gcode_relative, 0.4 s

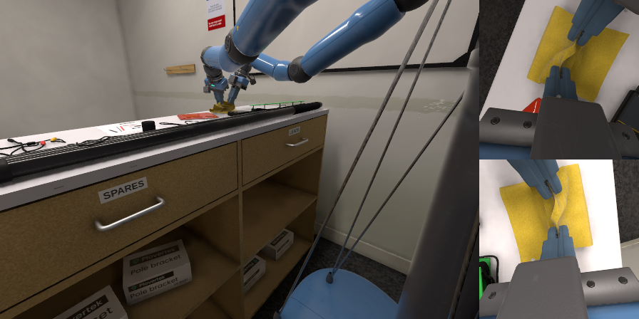R 754 -237 952, 24 33 -91, 97 -5 24, 3. L 754 -166 955, 33 -48 -81, -94 -25 -23, 3. Camera -40 567 1041, 64 -69 -34, -74 -67 -2

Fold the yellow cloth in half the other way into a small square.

T1 G91 G1 X-4.5 Y-8.2 Z-9.8 A-1.5 B9.6 C-0.9 S0.0
T2 G91 G1 X-5.3 Y-3.6 Z-9.2 A-4.8 B4.4 C10.7 S0.0
